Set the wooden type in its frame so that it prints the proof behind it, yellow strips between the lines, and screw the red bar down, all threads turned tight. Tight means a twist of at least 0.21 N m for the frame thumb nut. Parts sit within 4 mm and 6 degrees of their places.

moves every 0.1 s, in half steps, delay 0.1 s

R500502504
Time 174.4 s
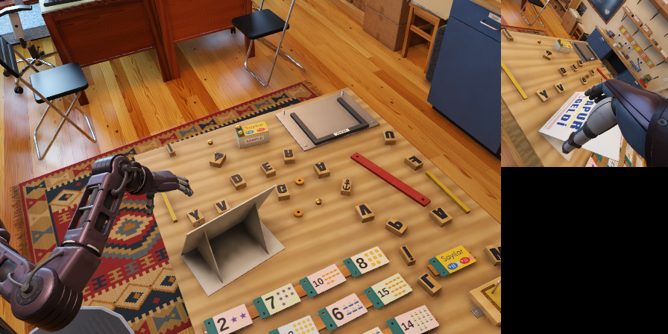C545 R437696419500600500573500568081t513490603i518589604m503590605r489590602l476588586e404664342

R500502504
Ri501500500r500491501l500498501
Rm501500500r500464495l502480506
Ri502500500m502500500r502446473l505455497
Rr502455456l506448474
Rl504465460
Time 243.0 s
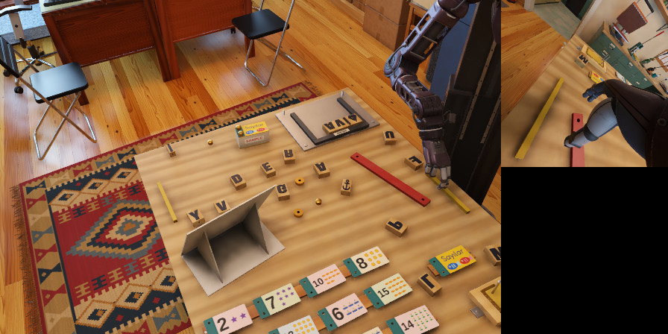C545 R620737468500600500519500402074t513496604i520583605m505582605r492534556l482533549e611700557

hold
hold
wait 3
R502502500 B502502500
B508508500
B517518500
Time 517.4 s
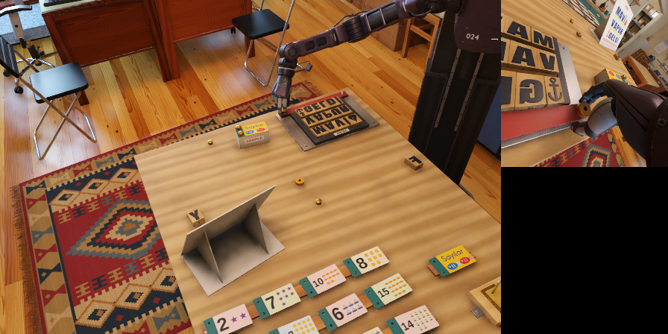C545 R514749577500600500464500407036t513518604i521566606m506565606r492534555l482533550e582696620

R525502452m500499500
R566500471
R574500503
R531502536t508507500
R470504554t503503500
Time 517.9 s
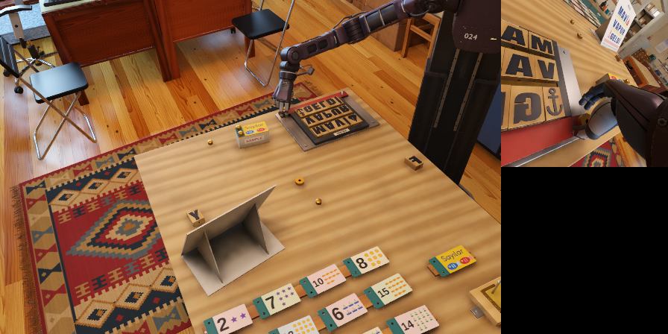C545 R520749571500600501464500407034t511514604i520562605m505561605r492534555l482533550e585698623

R430508535t501501500
R422508506
R466504474m499496499
R523500452
R566500471
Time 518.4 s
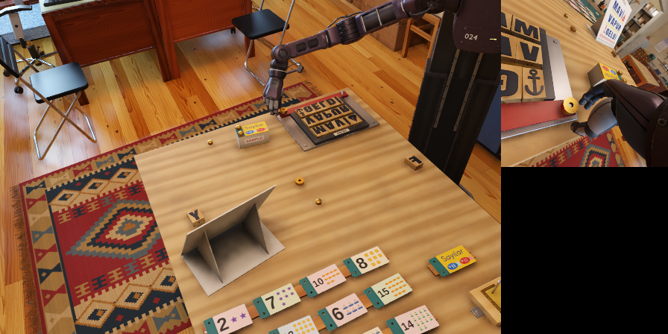C545 R509749574501600500464500407032t513517604i520562605m505562605r492534555l482533550e578695615

R574500503
R529502536t507507500
R470506554t502503500
R430508533t500501500
R422508506m499493499
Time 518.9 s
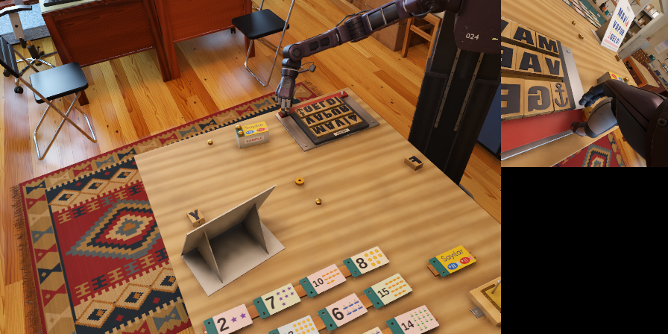C545 R518749576500600500464500407035t513517604i520562605m506568606r492534555l482533550e585697623

R466504474
R525500452
R566500471
R574500503e550514557
R531502536t508507500e525500536
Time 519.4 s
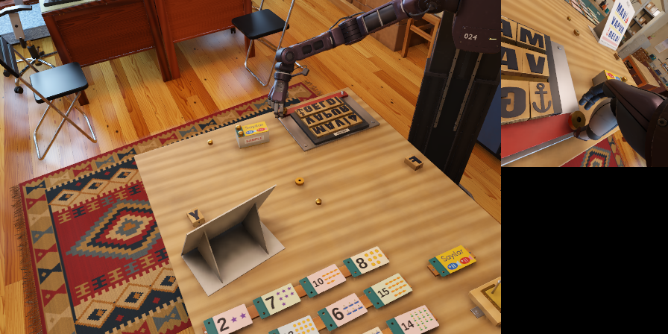C545 R515749571500600501464501407038t506511604i520562605m505561605r492534555l482533550e582697620

R470504554t502502500
R430506535
R420508506
R464504474m500496499
R525502452m500499500
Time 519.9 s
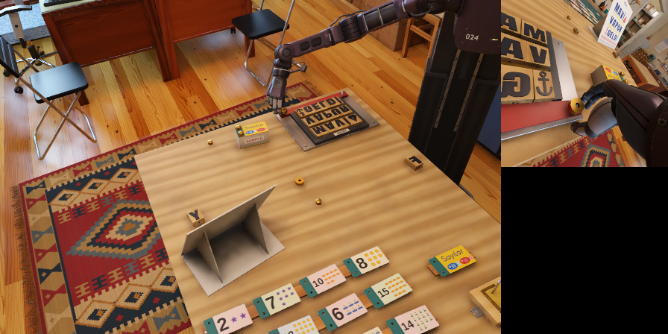C545 R510750576500600500464500407033t513517605i520563606m505562605r492534555l482533550e578694617

R566500471
R574500503
R531502536t508507500
R472506554t502503500
R428506535t500501500
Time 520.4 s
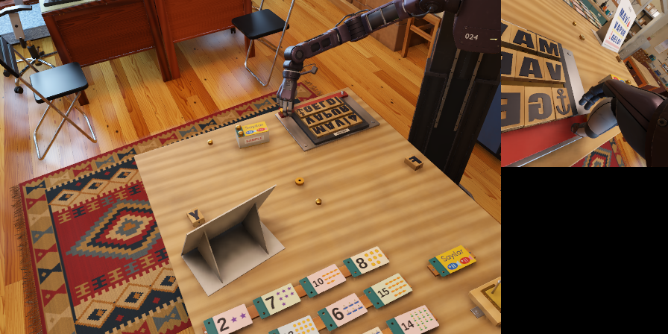C545 R521749574499600500464500407032t512516605i520562605m505561605r492534555l482533550e586697625

R420506506
R464504474m499495499
R525502454m500499500
R566500471
R574500503
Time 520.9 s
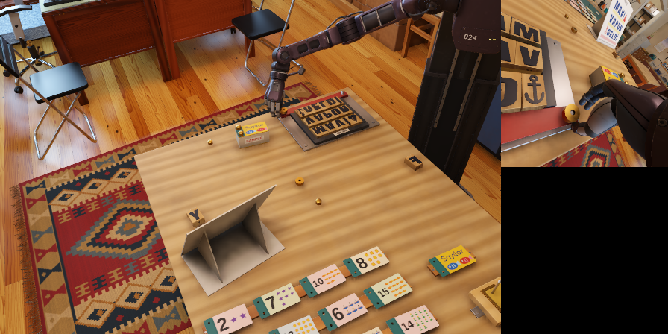C545 R511750572500600501464501407033t509515605i520562605m505561605r492534555l482533550e579695617

R528502534t509506500
R470504554t503502500
R430506535t501501500
R420506506
R464504474t499500500m499495499
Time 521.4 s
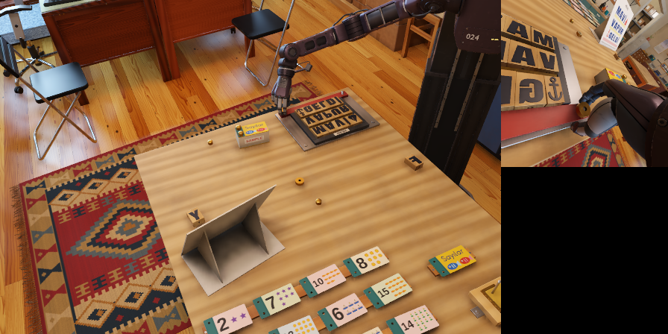C545 R514749576500600500464500407036t513517605i521566606m506565606r492534555l482533550e581695620

R523500452m500499500
R566500471
R574500503498500500500
R529502536t508507500
R472506556t502502500
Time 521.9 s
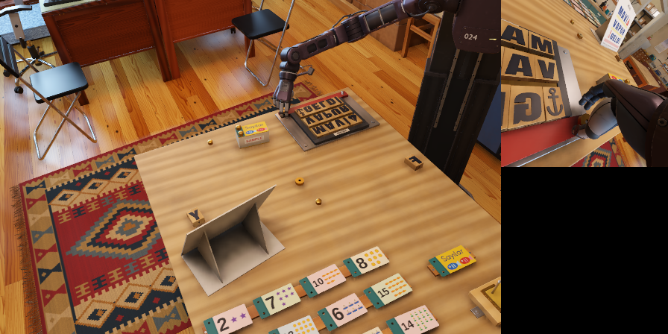C545 R520749571500600500464500407034t511515605i520562605m505561606r492534555l482533550e585697624

R430506535
R420506508m498493498
R469504492m499495498
R531502484500498500500e520504525
R539500489500486502500m500500501
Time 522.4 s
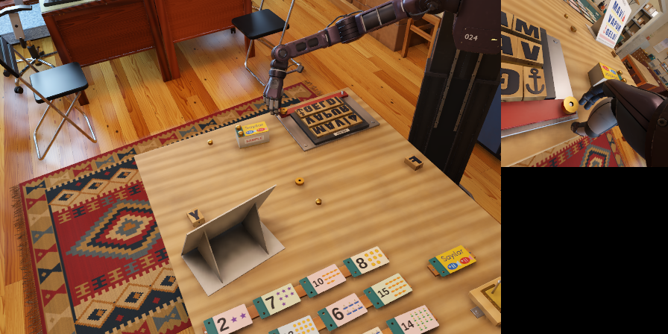C545 R510750576501600500464500407032t513517605i520562605m505561605r492534555l482533550e578694617

R518500499500474500500m500501501
R498504500500480498500
hold
R496504504500498500500
hold
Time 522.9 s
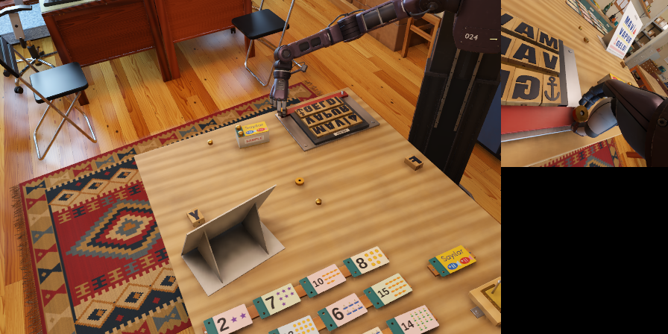C545 R515750574500600500477500403032t513517605i520562605m505562606r492534555l482533550e579694618

hold
hold
hold
R498502502
hold
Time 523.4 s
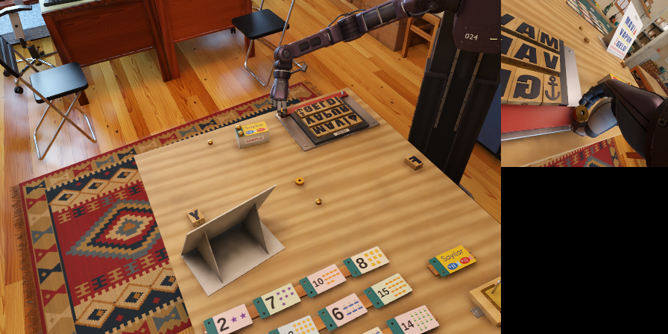C545 R515749574500600500477500403032t513517605i520562605m505562606r492534555l482533550e579694618

hold
hold
R498504504500486500500
R498504504500472500500
R496502502500478500500
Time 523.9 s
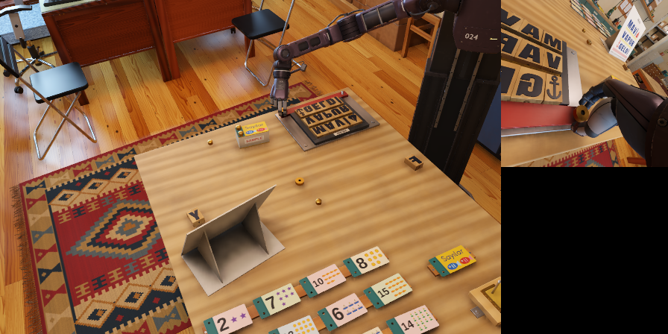C545 R515749574500600500481500402032t513517605i520562605m505562606r492534555l482533550e578693618

hold
hold
hold
hold
Rt500505500i500495500m500494500
hold
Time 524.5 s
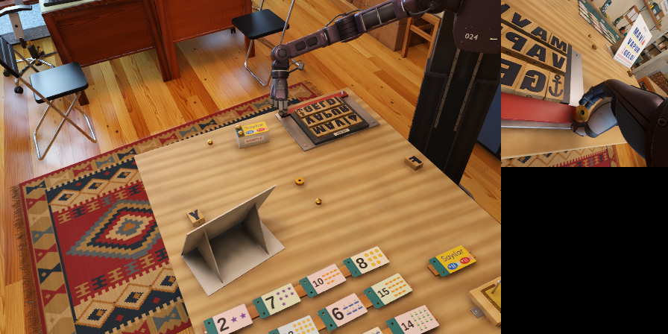C545 R515749574500600500491500400032t513517605i520562605m505562606r492534555l482533550e576692615

Rt500505500i500495500m500494500
Rt500505500i500499500m500499500
Rt500501500i500498500m500498499
Rt501515496i499491498m500491497r500500499l500500499
Rt503529488i498484495m499484493r500500497l500500498
Rt505538480i497479492m499479490
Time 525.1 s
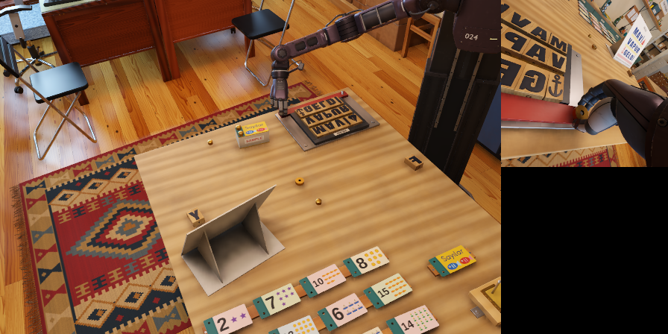C545 R515749574500600500491500400021t513523605i520557606m505556606r492534555l482533550e576692615

Rl501500498
Rt504537480i497479491m500480490r500500498l501500498
Rr500500498
R500502502r500500498l500500498
hold
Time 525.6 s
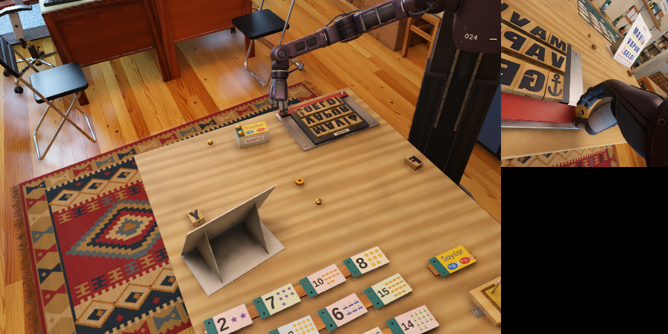C545 R515749574500600500490500400018t514524604i522554605m508556605r492534551l483533547e576692615

Ri495482493r500500498l500500498
hold
R498502504500502500500
R498502504500514500500t506538480m495479490r500501498l500501499
R500502504500528500500t505535482i496483494m495480491l500501499
R500502502498534500500t505528488i496487496m495483493l500501499
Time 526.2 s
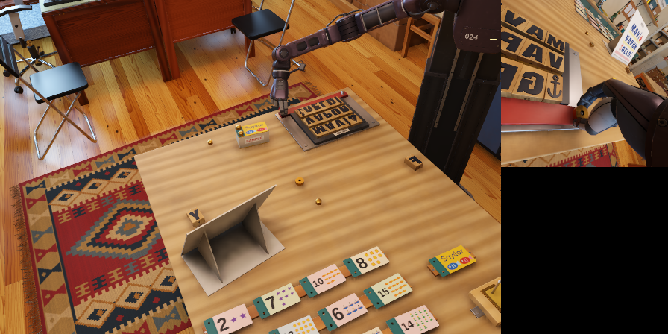C545 R515749574500600500486500401018t512524604i522554605m509556605r492534549l482533545e577693617

R498502502498536500500l500501499
R498504502500538500500t509529487i496486495r499501499
R498504502500538500500t510533484i496483494m500482492l500501499
R498502502500536500500t511536481i496482493m500480490
R498502502500536500500t513537479i496481492m500479489r500501499
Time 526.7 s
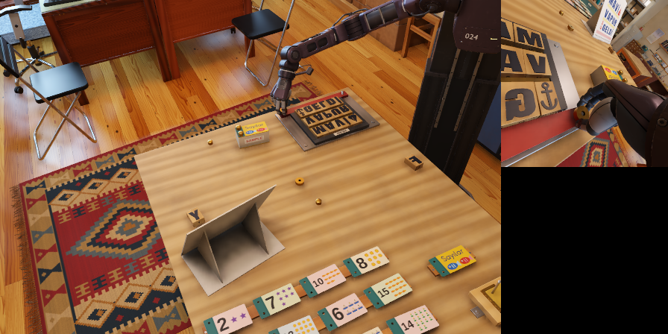C545 R515749574500600500451500413017t508525604i521554605m504555606r491535547l482535543e583695623

R498504502498536498500t514537479i496480491
R502502500500536500500
R502502500500538500500t515537479m503483491e508506503
R502502496500534500500i495477491m504489495
R502502496500520500500
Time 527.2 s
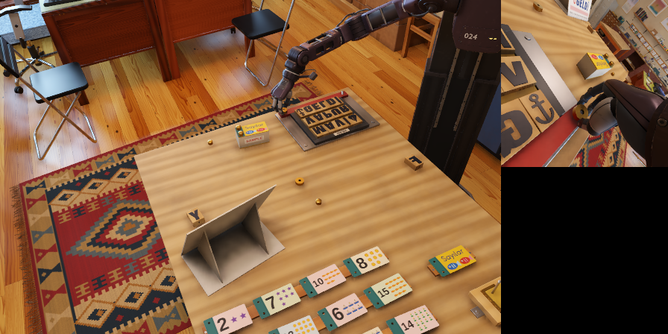C545 R515749575500600500425500434013t507527603i522555605m503550604r491536547l482535543e587697626

R506500496500508498500t516535480i495477490m500487494
hold
Rt518535480i496476489m502486493
R504502496500502500500
R504502496500512500500t519536479i495476489
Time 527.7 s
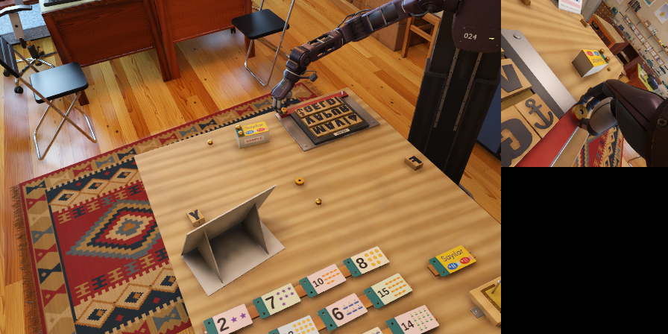C545 R515749575499600500421500439013t507527603i522555605m505551604r491536547l482535543e588698626

R506500494498524498500
R506502494498530498500
R505502492500530498500t510534481i496480492m498485492
R507500491500530498500
R505500492500528498500
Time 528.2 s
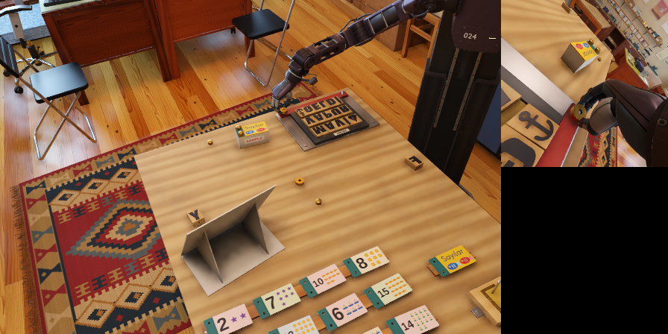C545 R514749575499600500409499459010t504529602i521554605m506550604r491536547l482535543e591702624

R505500492500518498500t515529484i495481492m498485491
R506500494
Rt518527486i495481492m499484491
hold
R500502502500500500500
